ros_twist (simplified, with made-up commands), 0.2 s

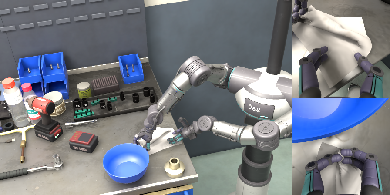R 396 -366 15, 34 -29 -90, -13 -96 26, 0, tips 0 -4 82, 8 5 84, -8 5 84. L 265 -289 12, 24 -79 -57, -97 -21 -11, 45, tips 0 28 96, 8 -27 97, -8 -28 97. Camera 1176 256 985, -66 -48 -58, -55 83 -7

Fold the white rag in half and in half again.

right_twist: {linear: {x: 0.000, y: 0.000, z: 0.000}, angular: {x: 0.00, y: 0.00, z: 0.00}}
right_gripper: {position: 0.019}
right_thumb: {thumb_x: 0.000, thumb_y: -0.061, thumb_z: 0.010}
right_index: {index_x: 0.000, index_y: 0.051, index_z: 0.005}
right_middle: {middle_x: 0.000, middle_y: 0.052, middle_z: 0.006}
left_twist: {linear: {x: 0.000, y: 0.000, z: 0.000}, angular: {x: 0.00, y: 0.00, z: 0.00}}
left_gripper: {position: 0.049}
left_thumb: {thumb_x: 0.000, thumb_y: 0.000, thumb_z: 0.000}
left_index: {index_x: 0.000, index_y: 0.000, index_z: 0.000}
left_middle: {middle_x: 0.000, middle_y: 0.000, middle_z: 0.000}
